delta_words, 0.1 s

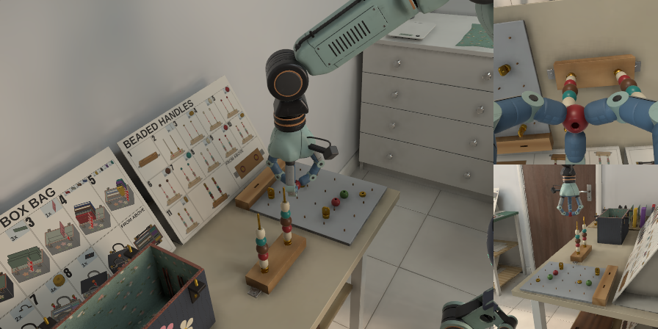R 39 590 774, 2 100 1, -94 2 -33, 17, tips 0 -17 132, 14 8 132, -14 8 132. Base. Camera 1610, -6 56 83, 99 10 0

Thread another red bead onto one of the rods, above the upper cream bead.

R left 44 up 6 near 24 ccw 1 close 15t500502499i498499498m502499499 B500500500
